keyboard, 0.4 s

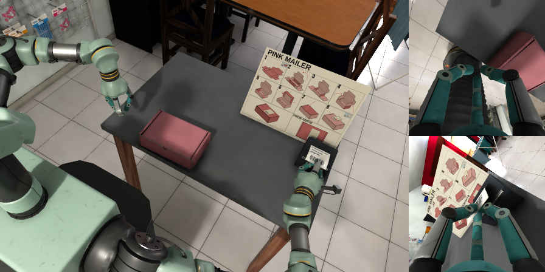R 459 844 538, 51 15 85, -8 99 -13, 0, tips 0 -7 146, 5 4 146, -5 4 146. L -248 816 722, 11 99 -10, 78 -2 63, 15, tips 0 16 147, 13 -8 146, -13 -8 146. Base. Camera 1753, 6 80 60, 100 -7 0

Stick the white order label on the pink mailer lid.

R> a4 r22 s7 i2 l1 z36
